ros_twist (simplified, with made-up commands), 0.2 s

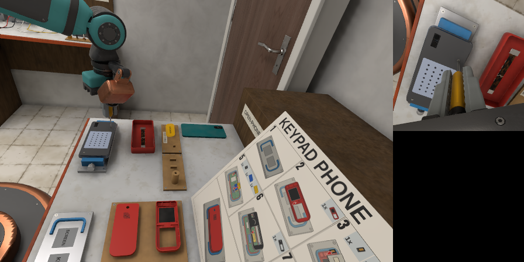R 424 246 95, -1 -1 -100, 69 72 -1, 14. Camera 628 -303 450, 8 82 -57, 99 1 15

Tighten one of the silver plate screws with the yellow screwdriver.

twist: {linear: {x: -0.002, y: -0.002, z: 0.000}, angular: {x: -0.02, y: 0.00, z: -0.66}}
gripper: {position: 0.000}
